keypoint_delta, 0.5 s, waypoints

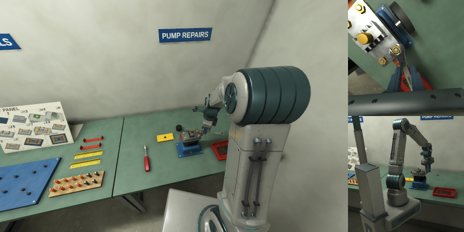R 192 553 456, 1 100 3, 38 -3 92, 18. Base. Head 11 43. Camera 724, 0 69 73, 100 0 0

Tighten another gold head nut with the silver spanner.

R492499479501499512498501471 B500500500 E499500
